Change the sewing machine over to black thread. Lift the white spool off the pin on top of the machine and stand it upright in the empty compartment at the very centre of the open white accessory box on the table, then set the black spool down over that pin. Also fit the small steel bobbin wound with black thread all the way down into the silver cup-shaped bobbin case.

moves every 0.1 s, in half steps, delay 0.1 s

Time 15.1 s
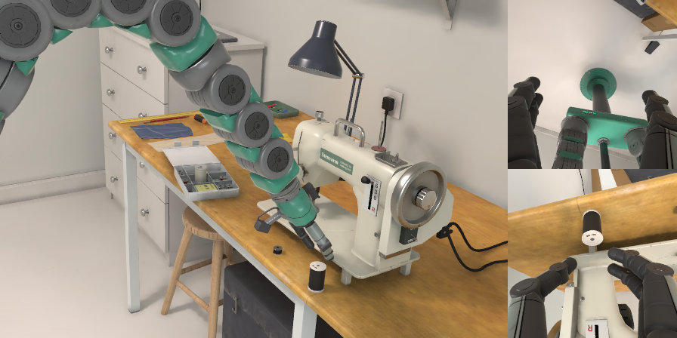C522 R540642507550584520463500593040t500471645i512528647m488528647e470533478 L390550582500600499582500443126t500575645i512426647m488426647e344480541

R498514499
R497532498
R496546500
R497548501
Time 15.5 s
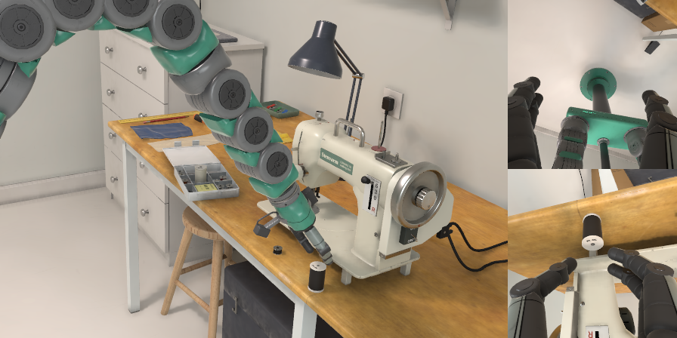C522 R540647507550584520463500593040t500471645i512528647m488528647e472538480 L390550582500600500582500443126t500575645i512426647m488426647e344480541

R500540500
R498530499
R498516499
R498506499
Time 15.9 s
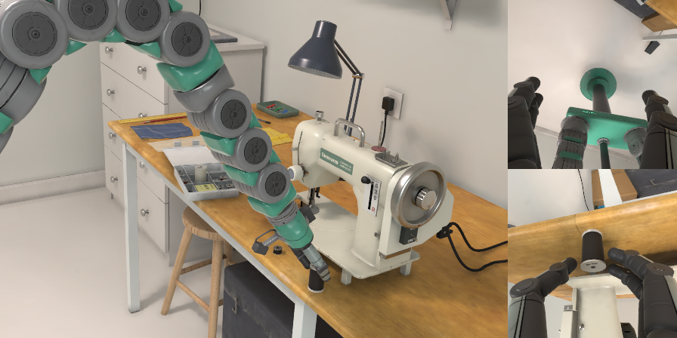C522 R540655507550584520463500593040t500471645i512528647m488528647e474542481 L390550582500600500582500443126t500575645i512426647m488426647e344480541

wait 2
Rt500502500i500497500m500497500
Rt500505500i500495500m500495500
hold
Rt500505500i500495500m500495500
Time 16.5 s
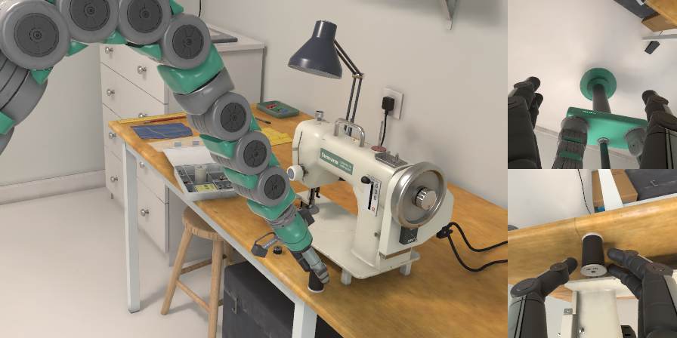C522 R540655507550584520463500593034t500474645i512525647m488525647e474543481 L390550582500600500582500443126t500575645i512426647m488426647e344480541

Rt500505500i500495500m500495500
Ri500495500m500495500
Rt500505500i500495500m500495500
Rt500502499i500498499m500498499
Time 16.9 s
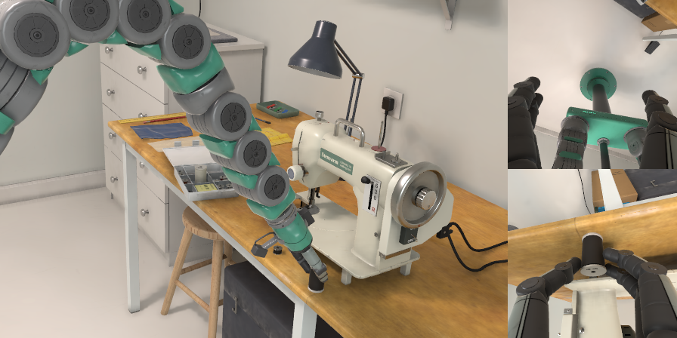C522 R540655507550584520463500593026t500478646i512520647m488521647e474543481 L390550582500600499582500443126t500575645i512426647m488426647e344480541

Rt500507497i500495498m500495498
Rt500512496i500492497m500491497
Rt500513495i500491497
Rt500513496i500491497m500490497
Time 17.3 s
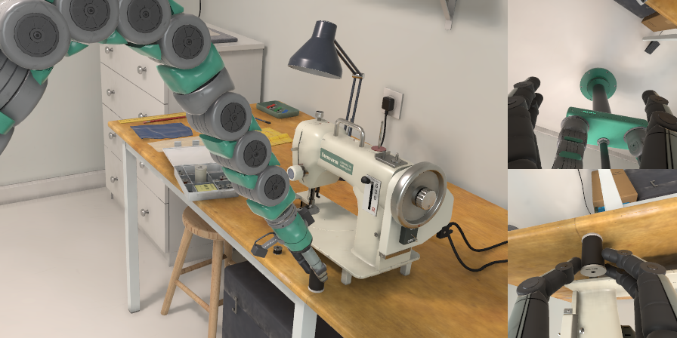C522 R540655507550584520463500593024t500479645i512520646m488520646e474543481 L390550582500600499582500443126t500575645i512426647m488426647e344480541

Ri500490497
hold
hold
R500482500
R499460502500502500500
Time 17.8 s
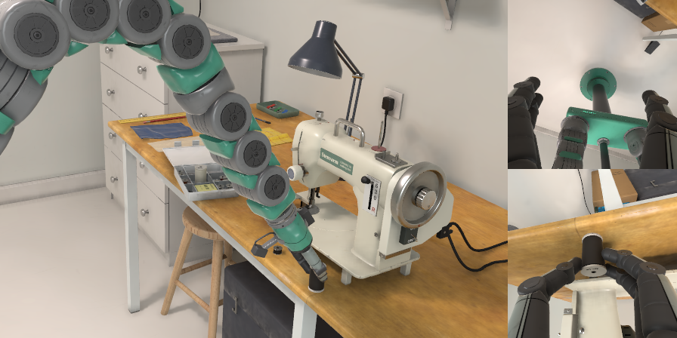C522 R540654507550584520463500593023t500480645i512519646m488520646e473541481 L390550582500600499582500443126t500575645i512426647m488426647e344480541

R494434501
R489414503500504500500
R489400507500506500500
R489402510499506502500
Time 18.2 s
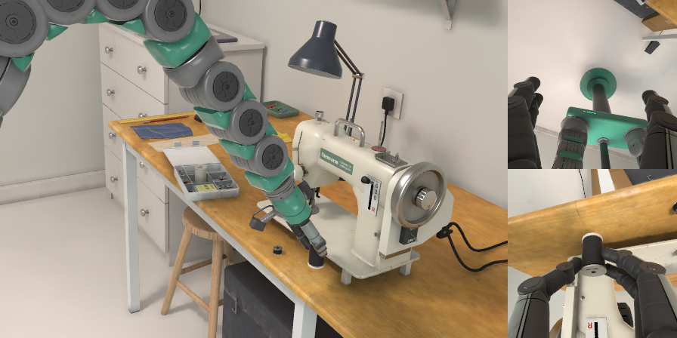C522 R538637508551584519466500594023t500480645i512519646m488520646e465529479 L390550582500600499582500443126t500575645i512426647m488426647e344480541

R495408516502506501500e456446503
R500416519502506501500e463454507
R508422521500506500500
R512424522499506502500
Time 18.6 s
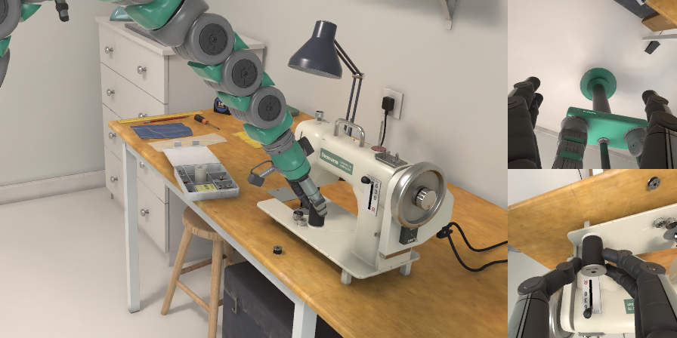C522 R537618512552584517470499595023t500480645i512519646m488520646e457518480 L390550582500600500582500443126t500575645i512426647m488426647e344480541

R519422526499506502500
R529422530500506500500
R534422533500506500500
R539422536500506500500
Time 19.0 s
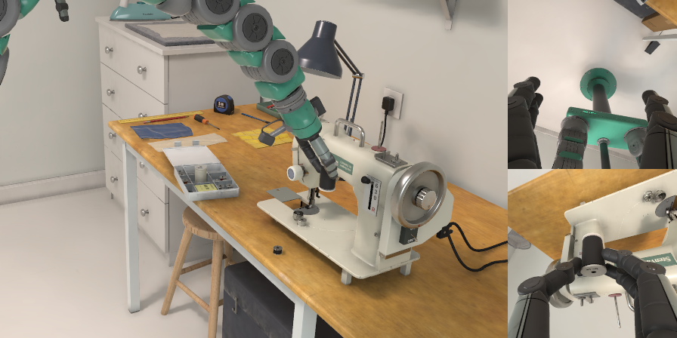C522 R543600518551585514474500597023t500480645i512519646m488520646e456513483 L390550582500600500582500443126t500575645i512426647m488426647e344480541

R547422538500506500500
R553426540502506501500
R555428541503506499500
R557434538501504498500
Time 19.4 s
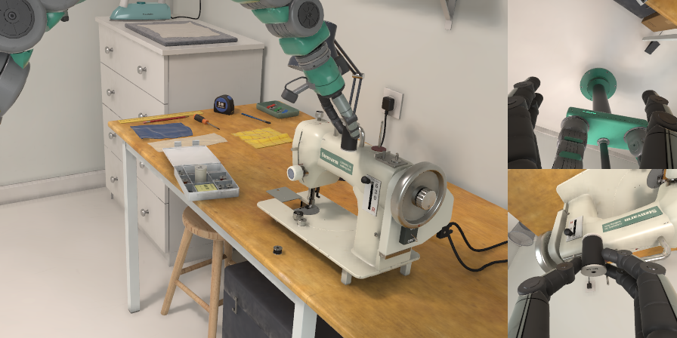C522 R554584526551585512479499598023t500480645i512519646m488520646e464513486 L390550582500600500582500443126t500575645i512426647m488426647e344480541

R555446536500504500500e554520519
R551458532e552526523
R549468528
R540486520499502497500
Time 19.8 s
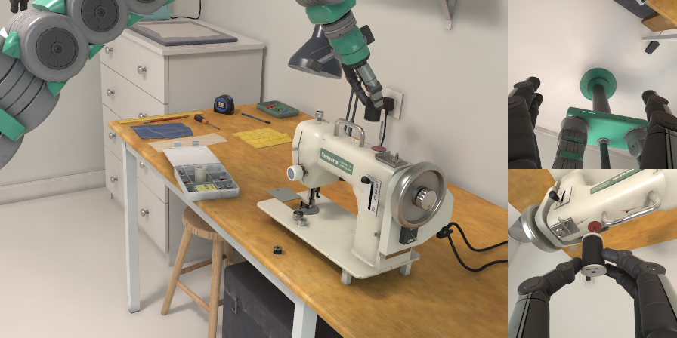C522 R565574533551586511481499598023t500480645i512519646m488520646e476519491 L390550582500600500582500443126t500575645i512426647m488426647e344480540

R523496512
R510504506 L500500500
hold
hold
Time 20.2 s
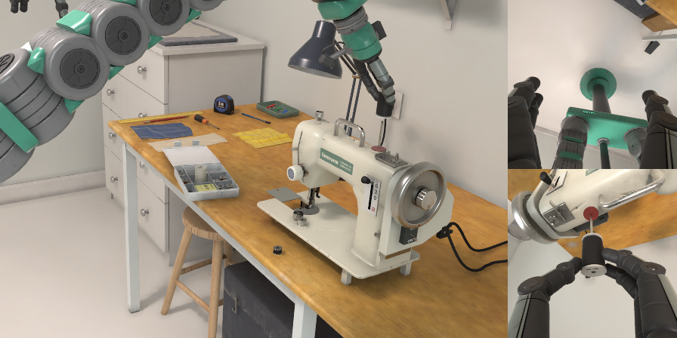C522 R568573535552585511481499598023t500480645i512519646m488520646e479523493 L390550582500600500582500443126t500575645i512426647m488426647e344480541

L500500500
hold
R500502500
R499506502
R498508499
